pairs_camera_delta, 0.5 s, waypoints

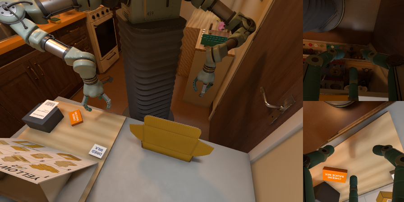R -268 16 731, -3 69 72, 19 71 -68, 84, tips 0 -50 147, 43 25 146, -43 25 146. L 295 -58 855, -3 70 72, 95 -20 23, 41, tips 0 29 146, 24 -14 147, -25 -15 147. Base. Camera 649, 3 -69 -72

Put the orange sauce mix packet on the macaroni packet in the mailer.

R: position x=-145 y=+11 z=-6 rotation rx=+0.5 ry=-13.3 rz=-13.8 grip=+1 thumb thumb_x=+0 thumb_y=-1 thumb_z=+0 index index_x=+0 index_y=+0 index_z=+0 middle middle_x=+0 middle_y=+0 middle_z=+0 | L: position x=+0 y=+0 z=+0 rotation rx=+0.0 ry=-0.1 rz=+0.0 grip=+1 thumb thumb_x=+0 thumb_y=+0 thumb_z=+0 index index_x=+0 index_y=+0 index_z=+0 middle middle_x=-1 middle_y=+0 middle_z=+0 | base forward=+0 left=+0 turn_left=+0.0
